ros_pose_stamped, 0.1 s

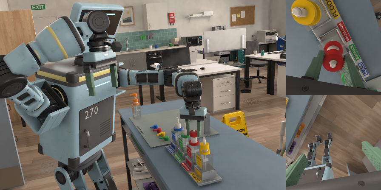R 361 -269 1335, 0 0 -100, 0 -100 0, 110. L 522 131 1029, -1 0 -100, -100 -4 1, 37. Base. Camera 886 -922 1515, -49 84 -25, 87 48 -9
right_pose: {position: {x: 0.3609, y: -0.2688, z: 1.3348}, orientation: {x: -1.000, y: 0.001, z: -0.001, w: 0.000}}
right_gripper: {position: 0.1100}
left_pose: {position: {x: 0.5222, y: 0.1306, z: 1.0286}, orientation: {x: 0.721, y: -0.693, z: -0.001, w: 0.003}}
left_gripper: {position: 0.0372}
base: {forward: 0.0000, left: 0.0000, turn_left: 0.000}

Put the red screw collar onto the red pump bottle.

right_pose: {position: {x: 0.3610, y: -0.2688, z: 1.3347}, orientation: {x: -1.000, y: 0.001, z: -0.001, w: 0.000}}
left_pose: {position: {x: 0.5232, y: 0.1294, z: 1.0256}, orientation: {x: 0.720, y: -0.693, z: -0.026, w: -0.019}}
left_gripper: {position: 0.0274}
